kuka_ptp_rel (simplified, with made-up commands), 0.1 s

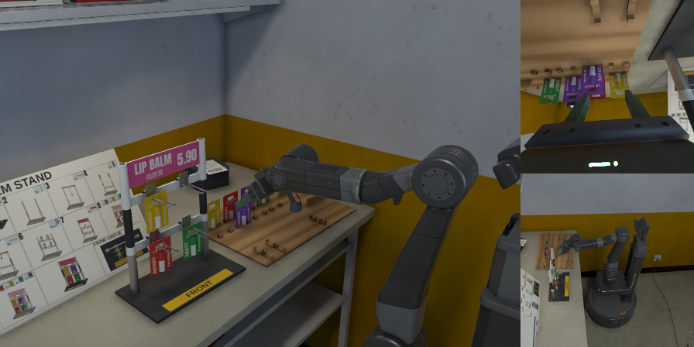R joints -2 1 95 -6 38 9, 534 -60 124, 73 -4 -69, 6 100 1, 65. Torso joints 163. Base. Camera -225 885 708, 56 -73 -38, -79 -61 1

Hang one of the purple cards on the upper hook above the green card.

PTP_REL {A1 1.79, A2 0.90, A3 -0.66, A4 2.15, A5 -0.30, A6 -2.93}
